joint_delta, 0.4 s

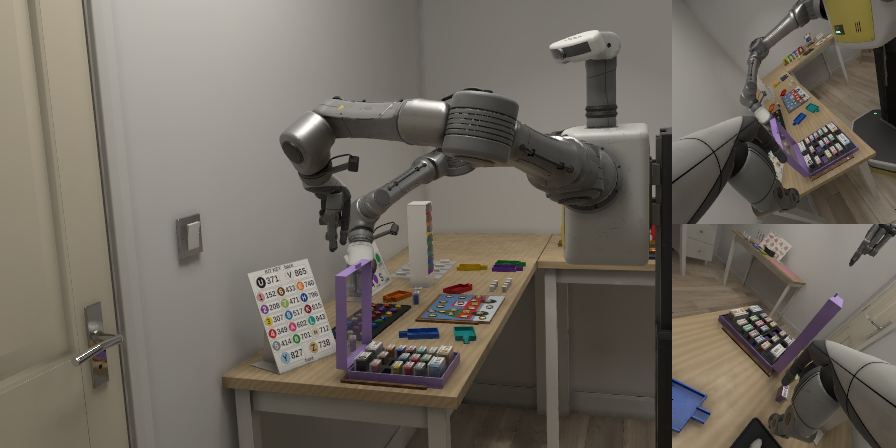R joints 83 41 -88 92 120 -46 -51, 614 -12 110, -1 0 -100, -22 97 0, 27, tips 14 21 134, 17 81 135, 6 47 80, -11 44 71. L joints 84 96 -73 107 139 -71 -61, 523 386 340, 1 -2 -100, -7 100 -2, 24, tips 14 -23 134, 17 -78 135, 7 -47 80, -11 -43 71. Torso joints 743. Base. Camera -30 1755 609, 37 -91 -16, -93 -37 -6

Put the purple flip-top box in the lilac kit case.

R478376506367490486456501t500500500i500500500m500500500r500500499 L506499503490499486502501t499500500i500500500m500500500r500500500 T501 B500500500
